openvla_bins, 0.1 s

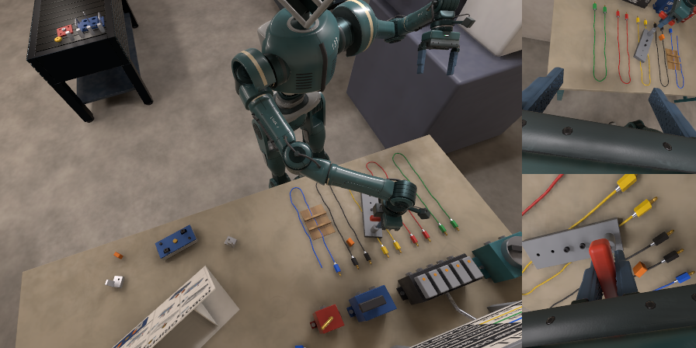R 399 160 938, 8 50 86, -10 86 -50, 16. L 599 -354 965, -1 97 23, -98 3 -20, 110. Base. Camera 1025, -7 -49 -87

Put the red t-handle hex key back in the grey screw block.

128 128 128 128 128 128 71 128 128 128 128 128 128 255 128 128 128
